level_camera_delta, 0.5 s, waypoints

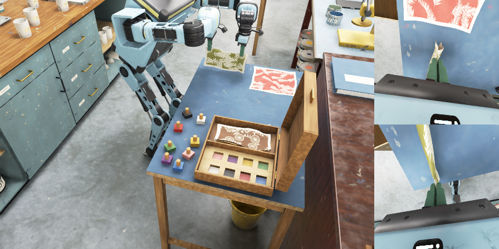R 131 849 1591, 0 100 0, -32 0 -95, 2. L 309 850 1526, 0 100 0, -32 0 -95, 2. Base. Camera 996, 0 67 74, 100 0 0

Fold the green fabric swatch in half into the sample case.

R521466488500495500501 L524466495501496500501 B500500500
